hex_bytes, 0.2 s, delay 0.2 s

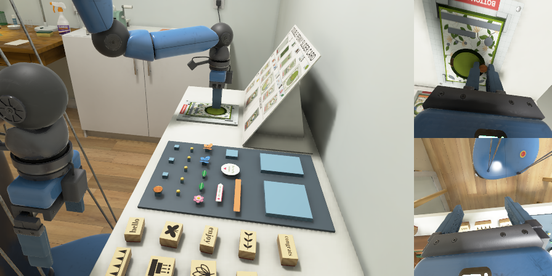R -215 357 304, -8 100 1, 6 0 100, 94. L 50 401 901, 0 100 0, 13 0 99, 19. Base. Camera 1226, 2 52 86, 100 -4 0

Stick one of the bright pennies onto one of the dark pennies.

800800800800800800000800800800800800800A30800800800
